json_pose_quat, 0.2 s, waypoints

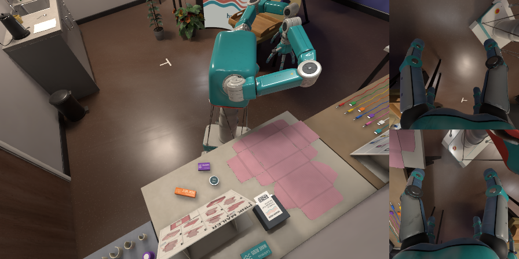R 284 52 294, 0 0 -100, 0 100 0, 126, tips 0 -73 123, 72 0 123, 0 72 123, -72 0 123. L 339 404 208, 0 0 -100, 0 -100 0, 126, tips 0 73 123, 73 0 123, 0 -73 123, -73 0 123. Base. Camera 39 -977 1035, -20 54 -82, 98 18 -11
{"right": {"position": [0.284, 0.052, 0.294], "rotation": [0.001, 0.000, -1.000, 0.000], "gripper": 0.126, "thumb": [0.000, -0.073, 0.123], "index": [0.072, 0.000, 0.123], "middle": [0.000, 0.072, 0.123], "ring": [-0.072, 0.000, 0.123]}, "left": {"position": [0.339, 0.404, 0.208], "rotation": [0.001, 1.000, 0.000, 0.000], "gripper": 0.126, "thumb": [0.000, 0.073, 0.123], "index": [0.073, 0.000, 0.123], "middle": [0.000, -0.073, 0.123], "ring": [-0.073, 0.000, 0.123]}, "base": [0.000, 0.000, 0.000]}

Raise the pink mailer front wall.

{"base": [-0.006, 0.005, -0.102]}
